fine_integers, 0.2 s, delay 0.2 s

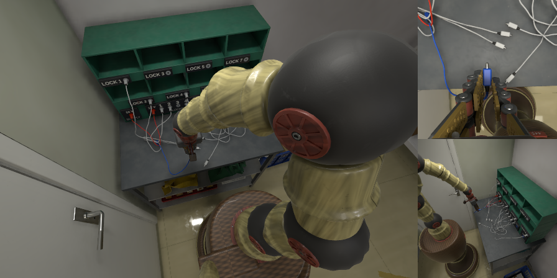R 413 158 986, 21 0 -98, 1 -100 0, 12. Base. Camera 39 176 1698, 48 -13 -87, -26 -97 0
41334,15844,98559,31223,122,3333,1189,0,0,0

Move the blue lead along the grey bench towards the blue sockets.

41516,15584,97699,31135,-1243,3178,5,-18,-16,-5
